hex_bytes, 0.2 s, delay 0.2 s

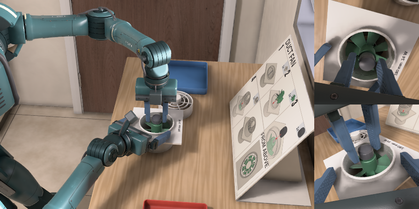R -16 862 1013, 54 28 79, 83 0 -56, 110. L 5 848 1041, 1 100 0, 100 -1 -6, 36. Base. Camera 941, 0 61 79, 100 -1 0

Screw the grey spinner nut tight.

800800800800800800000800800800800800800FFD800800800
